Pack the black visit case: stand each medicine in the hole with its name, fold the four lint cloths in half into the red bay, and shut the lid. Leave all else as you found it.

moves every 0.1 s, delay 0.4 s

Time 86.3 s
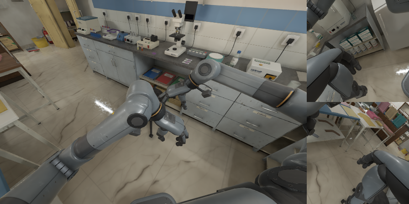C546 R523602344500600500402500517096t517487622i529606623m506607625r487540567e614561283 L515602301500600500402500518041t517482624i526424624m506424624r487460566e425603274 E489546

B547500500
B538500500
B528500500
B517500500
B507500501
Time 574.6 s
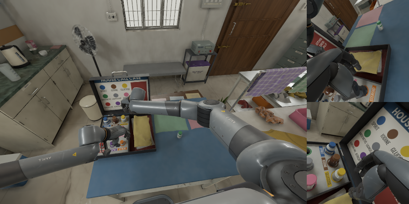C546 R460650377500600501426499567039t517519623i526574624m506574624r487540567e555583315 L458652324500600499437499423042t517482624i526424624m506424625r487460566e377572253 E489546

R547496503499492500500 L542500511500505500500
R547497504500491500500 L542500511501505500500
R546497508501492500500 L542499512501505500500e530506527
R546498512501492499500 L542500512501506499500e532503526
R545499515502492499500 L542501512500505499500
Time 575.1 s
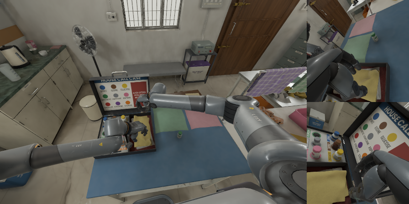C546 R486647378500600501416499554039t517519623i526574624m506574624r487540567e576576313 L481652331500600499429499429042t517482624i526424624m506424625r487460566e389580270 E489546

R544500516502493499500 L541502512500504500500
R543501517502493499500 L541502513501503500500
R544500517503493500500 L542503513501503500500
R544500517503493500500 L542504513501504500500
R544500517503493499500 L541504512501504499500
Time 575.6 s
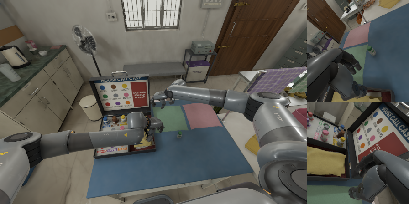C546 R511646383500600503408498540039t517519623i526574624m506574624r487540567e589570309 L505652337500600499422500437042t517482624i526424624m506424625r487460566e407584284 E489546

R543500517503493499500 L541504513500504499500e543497511
R543500517503493499500 L540505513500504500500e545496508
R543500518503493499500 L533514511e542502501
R542500517502493499500 L525524508501501499500e536508495
R532500512502494499500 L513525504e524509494
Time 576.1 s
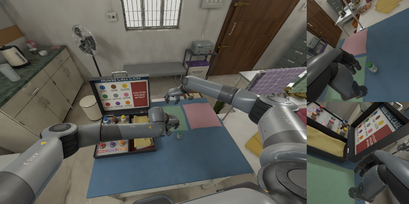C546 R535646392499600509404497527039t517519623i526574624m506574624r487540567e592571306 L528654344500600500418499442042t517482624i526424624m506424625r487460566e429586292 E489546

R520500508501496499500 L503519501e512508494
R509499504 L498510500
L498503500
hold
R501499500501500500500
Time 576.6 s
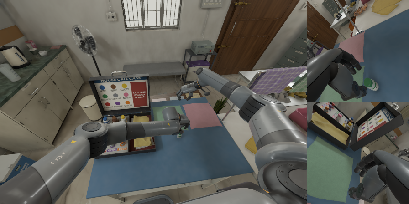C546 R557646400498599513401496514039t517519623i526574624m506574624r487540567e586573310 L544663348500600499416499446042t517482624i526424624m506424625r487460566e450586292 E489546

hold
hold
R499500500
hold
L500503499
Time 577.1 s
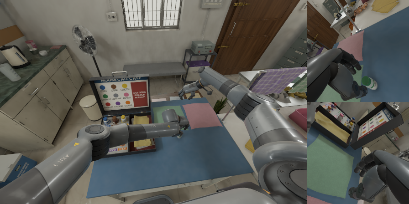C546 R560645401498599514401496513039t517519623i526574624m506574624r487540567e584572311 L544666349500600500416500446042t517482624i526424624m506424625r487460566e452588292 E489546

L501508499e504500500
L501513499e508498500
L501517500e511500498
L501516500
L501512499
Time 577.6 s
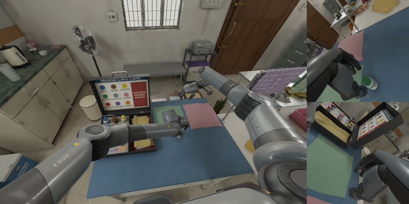C546 R560646402498599514401496513039t517519623i526574624m506574624r487540567e584573311 L544667349500600500416500446042t517482624i526424624m506424625r487460566e452588291 E489546

L501507499
hold
L500500500
hold
hold
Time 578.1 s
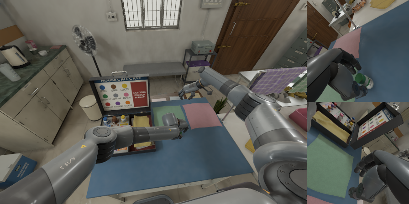C546 R560646401498599514401496513039t517519623i526574624m506574624r487540567e584572311 L545674348500600500416500446042t517482624i526424624m506424625r487460566e457589290 E489546

Lt500494500i500504500m500505500
hold
Lt500494500i500504500m500505500
Lt500495500i500504500m500505500
Lt500496500i500504500m500505500
Lt500496500i500504500m500505500
Lt500496500i500504500m500505500
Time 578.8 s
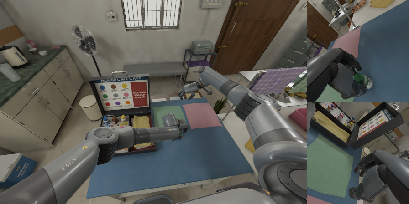C546 R560646402498599514401496513039t517519623i526574624m506574624r487540567e584572311 L545675348500600500416500446033t517477624i526427624m506428625r487460566e457589290 E489546

Lt500496500i500504500m500505500
Lt500496500i500504500m500505500
Lt500501500i500504501m500500499
Lt500497499i500499500m500501499
Lt501491497i500501499m500503498r500500499
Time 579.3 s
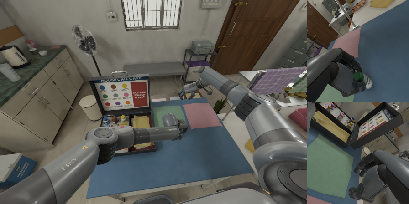C546 R560646402498599514401496513039t517519623i526574624m506574624r487540567e584572311 L545675348500600500416500446021t517472624i525433624m506436625r487460566e457589290 E489546

Lt501486496i500503498m500506498r500500497
Lt501490498m500505499
Lr500500497
Lr500500497
Lm500505498r500500497
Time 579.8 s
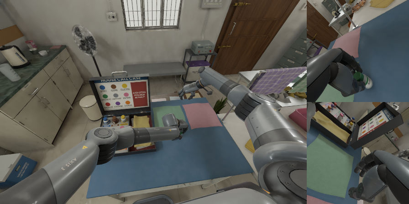C546 R560646401498599514401496513039t517519623i526574624m506574624r487540567e584572311 L545675348500600500416500446018t517470623i525434624m506437624r487460566e457589290 E489546

Li500505499r500500497
Lt500490497r500500497
L500493500
L499482500m500506498r500499498
L499470500
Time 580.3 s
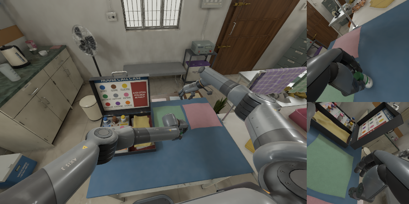C546 R560645402498599514401496513039t517519623i526574624m506574624r487540567e584572311 L545675348500600500416500446018t517470624i525434624m506437625r487460561e457589290 E489546

L499459500t501489497r500499499
L495456499i500505499r500499499
L488459499500499500500t501488497i500506499r500499499e474479512
L477469499500496500500r500499499
L464485499499492501500r500499499
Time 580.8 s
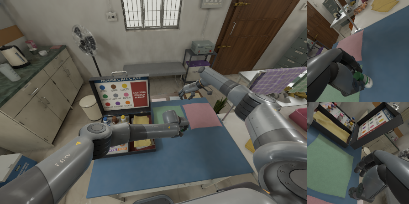C546 R560646401498599514401496513039t517519623i526574624m506574624r487540567e584572311 L545665348500600500416500446017t517470623i525434624m506437625r487459558e453587292 E489546

L455496498499489500500
L452500498499489500500
L452501498499489500500
L453501498499489500500e462500487
L454501498500490501500
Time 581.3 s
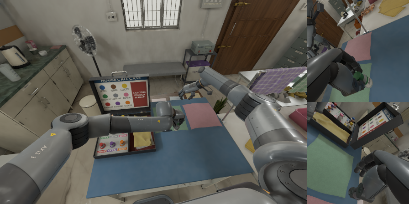C546 R560646401498599514401496513039t517519623i526574624m506574624r487540567e584572311 L532649348500600500421500439017t517469623i525435625m506437625r486457556e436579296 E489546

L454501499500490501500
L453501498499490500500
L453500498499490500500
L453500498500489501500
L453500499500489501500e473494480
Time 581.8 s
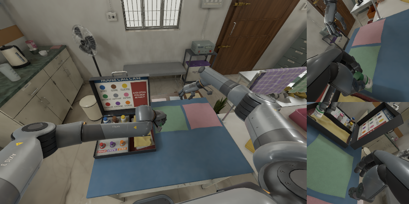C546 R560645401498599514401496513039t517519623i526574624m506574624r487540567e584572311 L506649348500600500435500424017t517469624i525435625m506437625r486457556e414581289 E489546

L454500500500490500500e475492480
L454500501499490500500e477492479
L453500503499489500500e479492480
L453500503500488500500e481492480
L453500503500489501500
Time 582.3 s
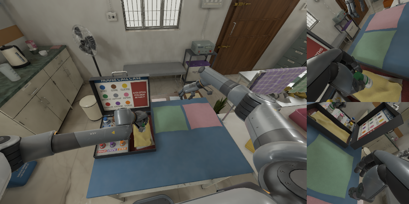C546 R560645402498599514401496513039t517519623i526574624m506574624r487540567e584572311 L480649347500600500452500412017t517469624i525435625m506437625r486457556e396580278 E489546

L454500503500489501500
L454500504500489500500
L454501503500489500500
L453500503500489500500
L453500503500489500500e490488486
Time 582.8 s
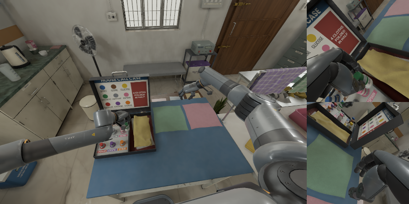C546 R560645402498599514401496513039t517519623i526574624m506574624r487540567e584572311 L454649349500600500472500404017t517469624i525435625m506437625r486457556e385575266 E489546

L455501504500488501500
L458503503500488501500
L466513502500490500500
L477529502
L488534501
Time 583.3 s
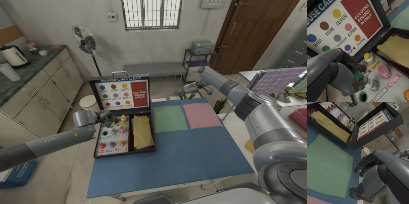C546 R560645402498599514401496513039t517519623i526574624m506574624r487540567e584572311 L428649351500600500493500400017t517469624i525435625m506437625r486457556e378571257 E489546

L496527500
L500516500
L501507499
hold
hold
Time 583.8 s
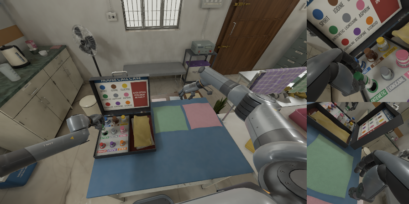C546 R560645402498599514401496513039t517519623i526574624m506574624r487540567e584572311 L414661352500600500504500400017t517469624i525435625m506437625r486457556e378575254 E489546

hold
L499502500
L499505500
L500507500
L500508499
L500510499
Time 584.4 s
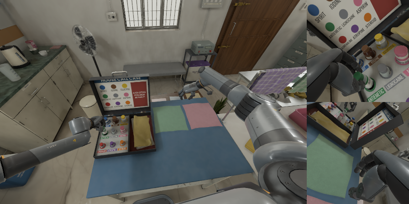C546 R560645402498599514401496513039t517519623i526574624m506574624r487540567e584572311 L414664352500600500504500400017t517469624i525435625m506437625r486457556e379578254 E489546

L500510499
L501509500
L501509500
L500507499
L500504499e501500502
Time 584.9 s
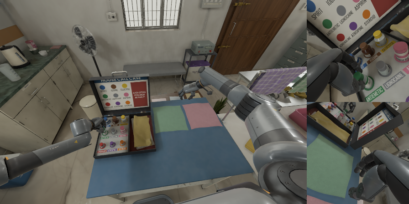C546 R560645402498599514401496513039t517519623i526574624m506574624r487540567e584572311 L414668352500600500504500400017t517469624i525435625m506437625r486457556e380580254 E489546

L500502499
hold
L500500500
hold
Lt500492497i500505498m500505498
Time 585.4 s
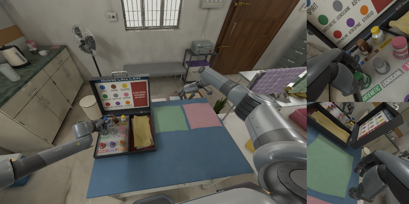C546 R560646402498599514401496513039t517519623i526574624m506574624r487540567e584572311 L414673352500600500504500400017t517469624i525435625m506437625r486457556e381583254 E489546

Lt500497499i500502499m500502499
Lt500501500i500499500m500499500
Li500498500m500498500
Lt500501500i500498500m500498500
Lt500502500i500497500m500497500
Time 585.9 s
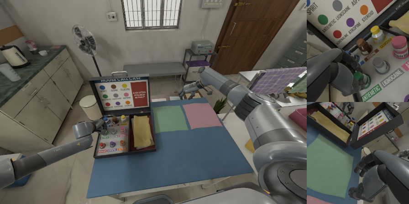C546 R560646402498599514401496513039t517519623i526574624m506574624r487540567e584573311 L414673352500600500504500400017t517470623i525435625m506437625r486457556e381583255 E489546

Lt500506500i501495500m500493500r500501502
Lt500506500m500493500r500501505
Li500498500r500503506
Lr500502506
Lr500501505
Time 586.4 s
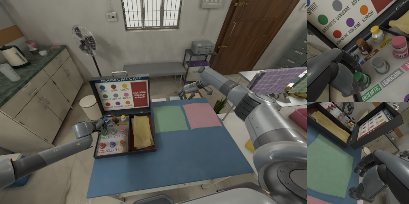C546 R560646402498599514401496513039t517519623i526574624m506574624r487540567e584573311 L414673352500600500504500400022t517472624i525432624m506435625r486457556e381583255 E489546

Lr500500504
hold
hold
L500488500
L500474500
